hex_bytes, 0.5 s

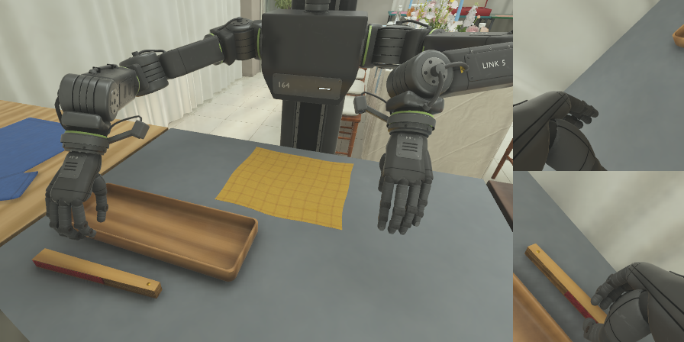R -265 327 342, 1 100 1, -16 1 -99, 20, tips 14 29 102, 18 59 105, 3 64 105, -10 67 102, -23 69 92. L 208 297 352, 0 100 0, 30 0 95, 81, tips 13 10 103, 18 -89 104, 3 -90 105, -11 -90 102, -24 -88 86. Base. Camera 403, 0 55 83, 100 0 0

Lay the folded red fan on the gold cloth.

83294386F7F17FC7D67B68008008008008008008008008008008008008008008007F67FF802800800800000800800800800800800800800800800800800800800800800800800
